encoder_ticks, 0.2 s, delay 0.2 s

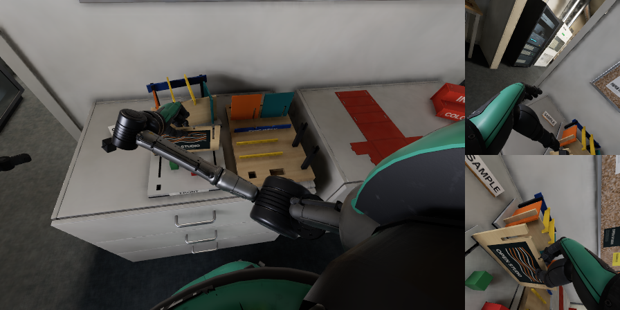R joints 33 -1 -40 84 -38 -98 36, 539 -105 854, -2 -54 -84, 96 -26 15, 1, tips 15 37 124, 23 53 125, 6 54 125, -10 43 55, -22 42 51. L joints -14 17 12 143 25 -52 83, 460 220 1026, 65 -70 -31, -71 -70 10, 96, tips 15 12 123, 21 -106 124, 4 -106 125, -13 -107 122, -28 -104 102. Torso joints 274. Base. Head -26 50. Camera 109 -34 1318, 51 -29 -81, -44 -90 4
2427,2033,1587,3003,1618,929,2459,1,15,37,124,23,53,125,6,54,125,-10,43,55,-22,42,51,1885,2236,2187,3679,2327,1454,2988,96,15,12,123,21,-106,124,4,-106,125,-13,-107,122,-28,-104,102,274,0,0,2048,1750,2614

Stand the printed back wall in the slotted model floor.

2443,2026,1597,2973,1632,930,2442,1,17,49,120,22,47,123,5,48,122,-10,43,55,-22,42,51,1884,2237,2187,3678,2328,1455,2988,96,15,12,123,21,-106,124,4,-106,125,-13,-107,122,-28,-104,102,274,0,0,2048,1750,2614
